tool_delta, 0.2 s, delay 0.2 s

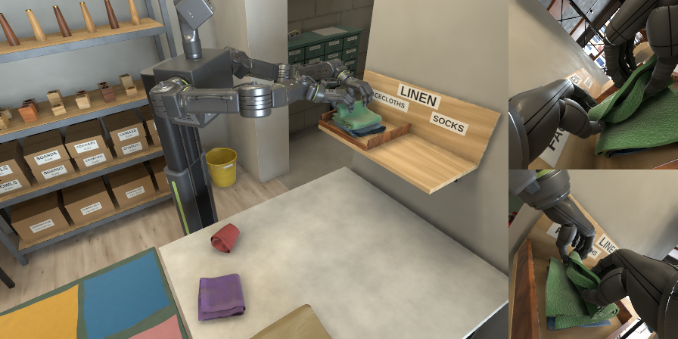R 310 516 1068, 53 85 -3, 83 -53 -16, 16, tips 13 25 105, 18 54 105, 3 53 105, -11 54 102, -23 55 92. L 380 517 1105, 30 85 -43, -49 52 69, 18, tips 13 -24 104, 18 -54 105, 3 -54 105, -11 -54 102, -23 -55 92. Base. Camera 907, -4 58 81, 100 8 0

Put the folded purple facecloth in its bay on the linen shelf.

R500500498500500500506t500498500i500502501m500502500r500502500l500503500 L500500499500500500504t500501500i500499500m500498500r500497500l500497500 B500500500
